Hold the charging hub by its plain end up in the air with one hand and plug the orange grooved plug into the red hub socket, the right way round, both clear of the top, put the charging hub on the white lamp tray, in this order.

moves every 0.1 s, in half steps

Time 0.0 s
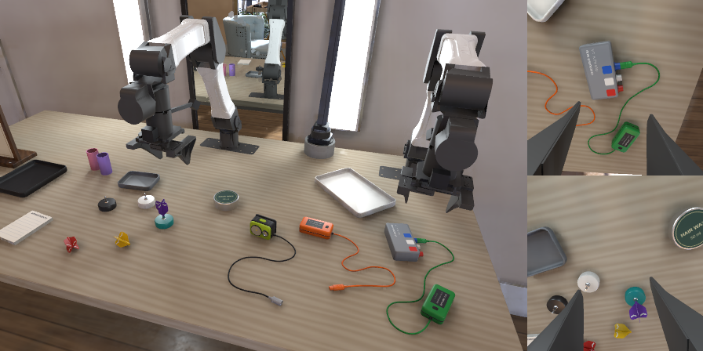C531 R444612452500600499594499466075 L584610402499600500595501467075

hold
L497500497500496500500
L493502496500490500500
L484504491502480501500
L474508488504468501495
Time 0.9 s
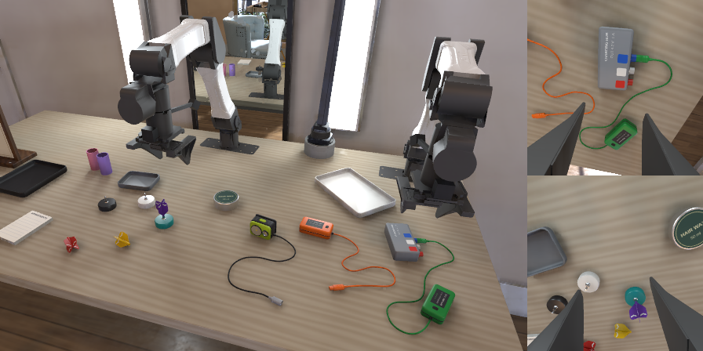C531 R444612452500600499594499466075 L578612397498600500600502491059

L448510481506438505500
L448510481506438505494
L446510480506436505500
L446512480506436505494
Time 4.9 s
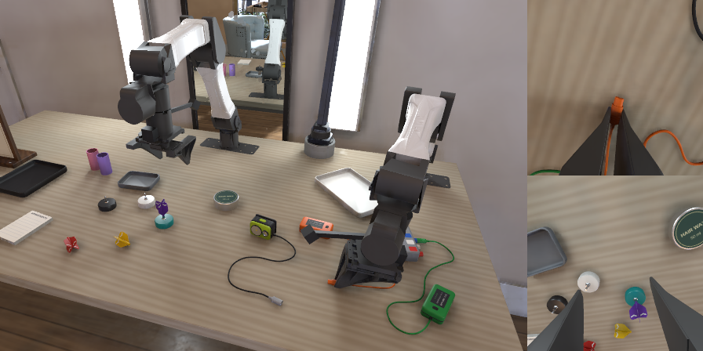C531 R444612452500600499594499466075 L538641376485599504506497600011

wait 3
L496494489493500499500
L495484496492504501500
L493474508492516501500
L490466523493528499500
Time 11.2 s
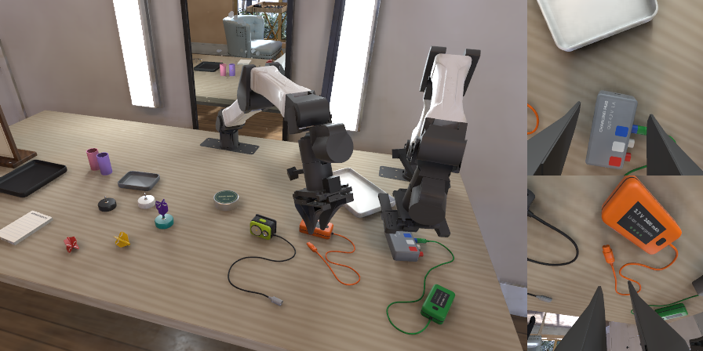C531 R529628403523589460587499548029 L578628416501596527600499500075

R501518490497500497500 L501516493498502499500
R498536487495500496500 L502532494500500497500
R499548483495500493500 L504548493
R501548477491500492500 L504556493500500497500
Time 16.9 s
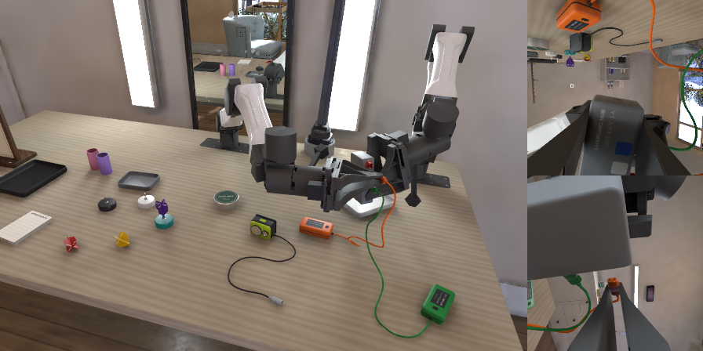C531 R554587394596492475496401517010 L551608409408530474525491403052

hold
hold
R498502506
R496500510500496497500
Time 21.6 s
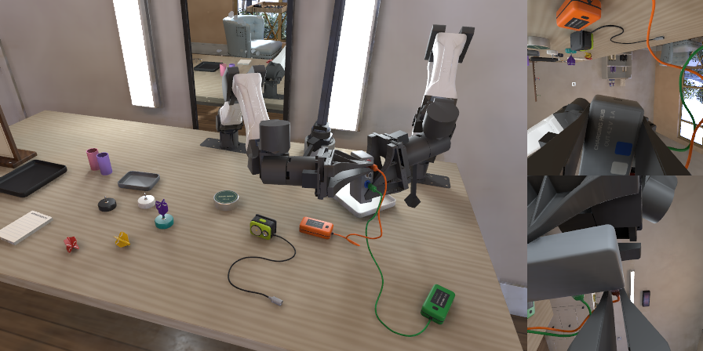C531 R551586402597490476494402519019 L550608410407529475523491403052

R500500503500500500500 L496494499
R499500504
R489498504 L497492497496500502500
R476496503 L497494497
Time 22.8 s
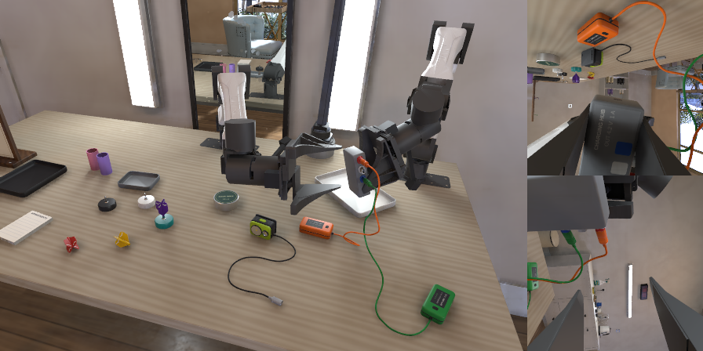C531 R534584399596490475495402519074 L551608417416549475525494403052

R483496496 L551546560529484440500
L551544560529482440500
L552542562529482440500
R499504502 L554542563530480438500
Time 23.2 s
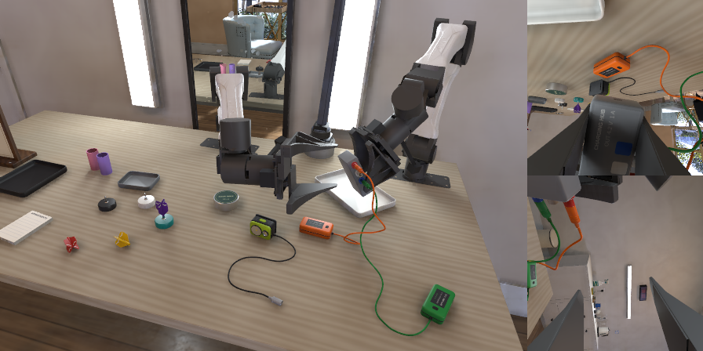C531 R532583398596490475495402520074 L555613425433571478528498404052

L554538563529480440500
L554536563527480439500
L554534563526478440500
L552530562526478440500
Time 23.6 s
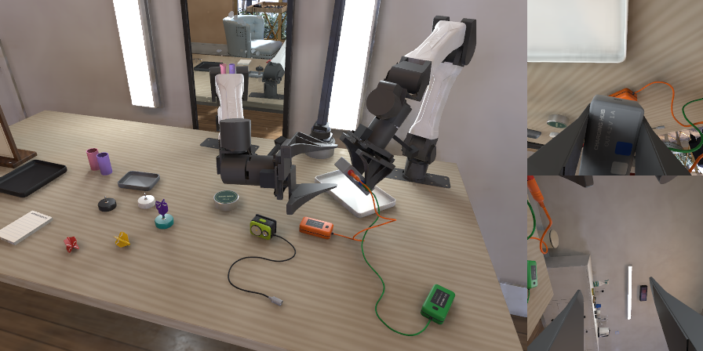C531 R532584398596490476495402519074 L560618433455588485534501406052

L551528560526478440500
L549526559524478442500
L548524561524480442500
L545522564524480442500
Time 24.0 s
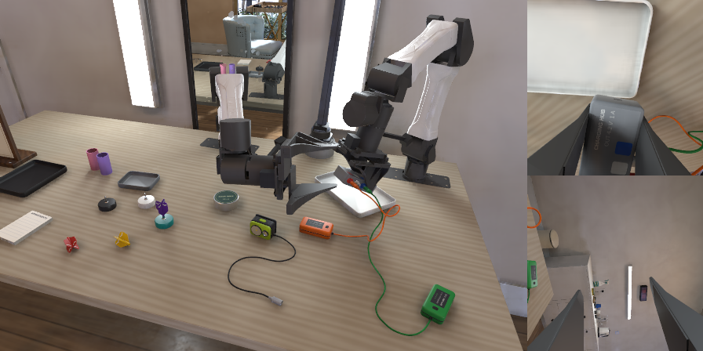C531 R532584398596490476495402519074 L564622442480598494540502408052

L543522564523480443500
L540522567523480443500
L535524573520480446500
L525528578519482450500
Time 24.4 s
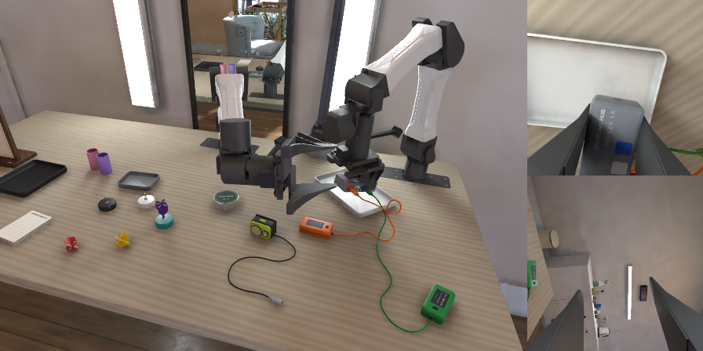C531 R532584398596490476495402519074 L569627451507600505546502411052

L518526574513484464500
L511522563508486475500
L510514543
L506508527
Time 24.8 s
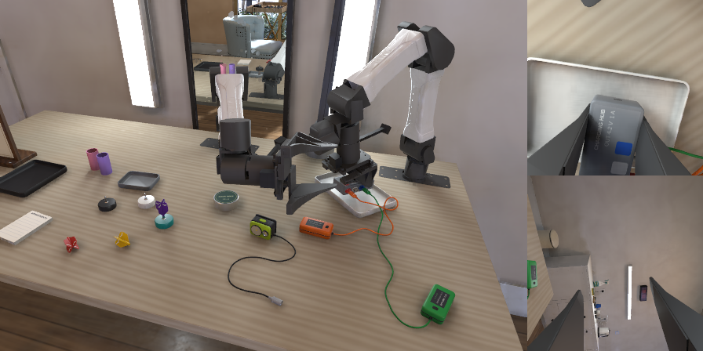C531 R532584398596490476495402519074 L570631460521597511550499413052

hold
hold
hold
L505502504
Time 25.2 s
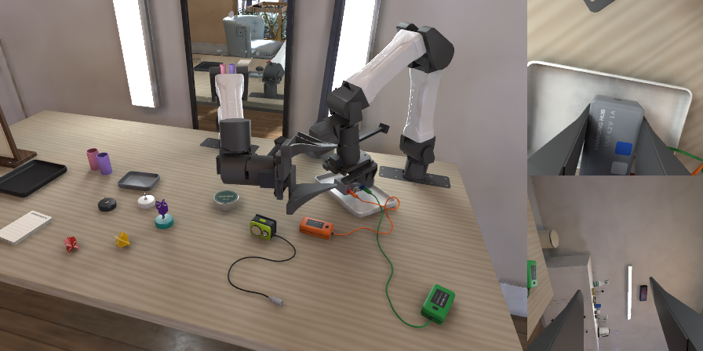C531 R532584398596490476495402519074 L571631461522597512552498414052

L509508505
L513516503503498497500
L511524502
L507528501
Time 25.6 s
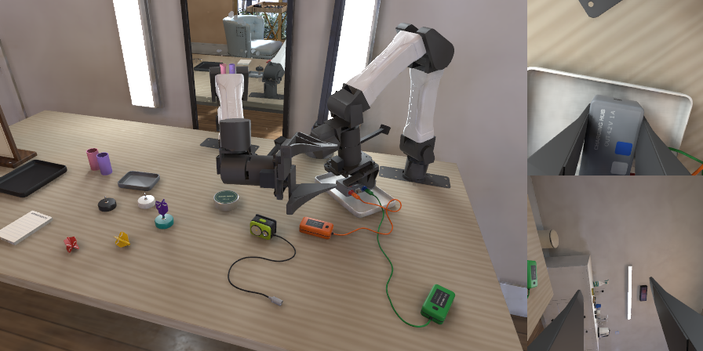C531 R532584398596490476495402519074 L573633462524596513552498415052

L503528500
L498524499502500501500
L494518498
hold
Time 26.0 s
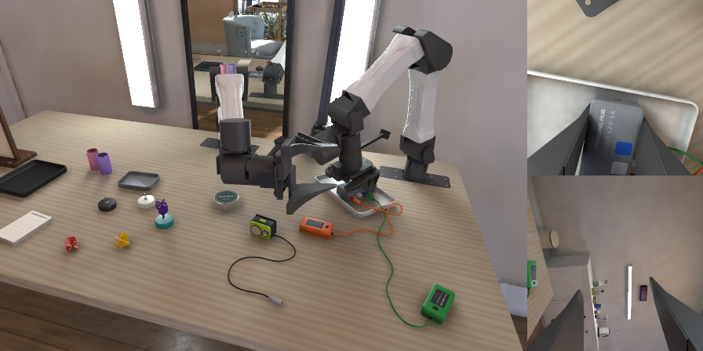C531 R532584398596490476494402519074 L573636462525596513553498415052

L496506499502502501514
hold
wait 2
L497500500
L497488500
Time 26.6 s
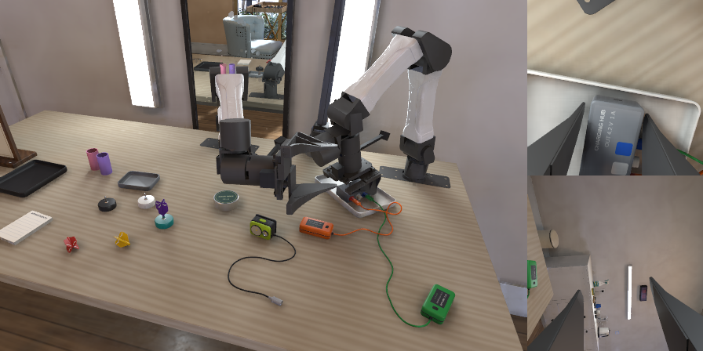C531 R532584398596490476494402519074 L573637462525596513553498415066

L497470500502502501503
L497438500
L502406501501500498506
L507386504503500497500
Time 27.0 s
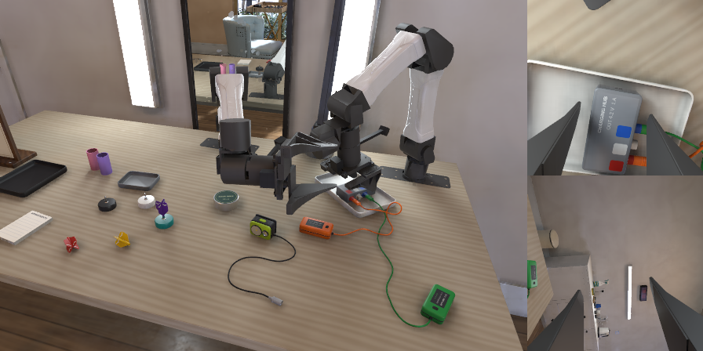C531 R532584398596490476494402519074 L571631460521597512553499415075

L515378508
L519396511505500494500
L521422513504500495500
L521452513
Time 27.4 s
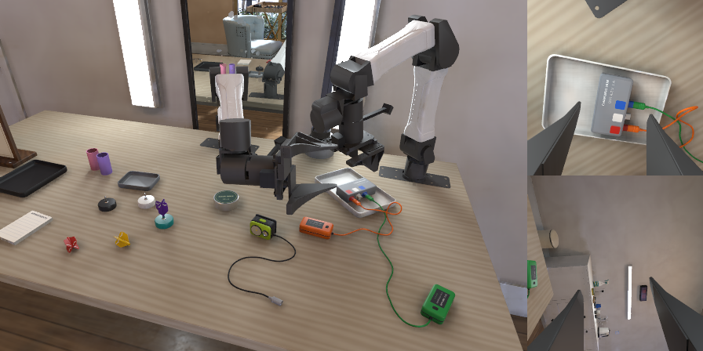C531 R532584398596490476494402519074 L570616460519598511553499415075

hold
hold
hold
hold
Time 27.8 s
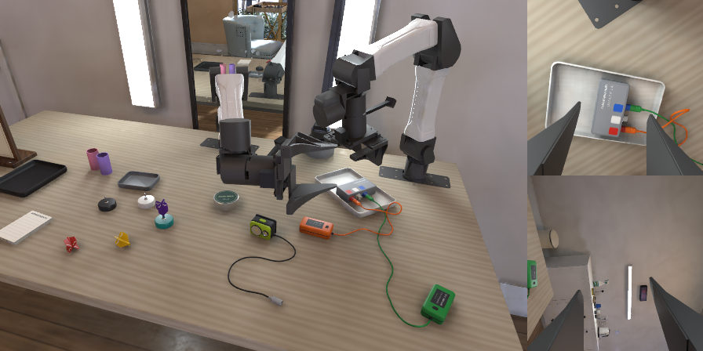C531 R532584398596490476494402519074 L572613461521597512553499415075

hold
hold
hold
hold
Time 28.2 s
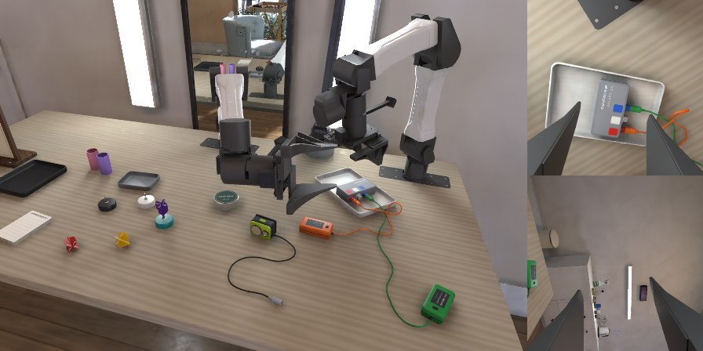C531 R532584398596490476494402519074 L572613461521597512553499415075

hold
hold
hold
hold
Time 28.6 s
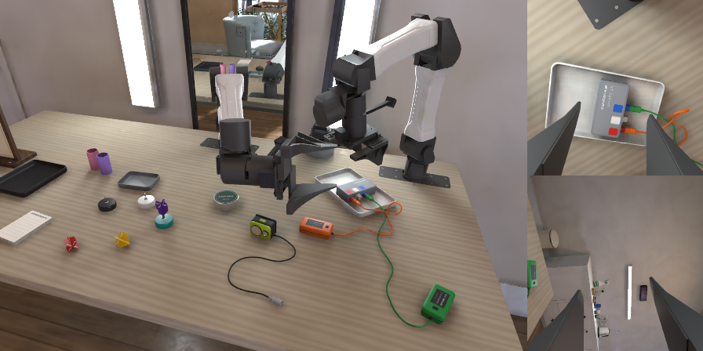C531 R532584398596490476494402519074 L572613461521597512553499415075

done
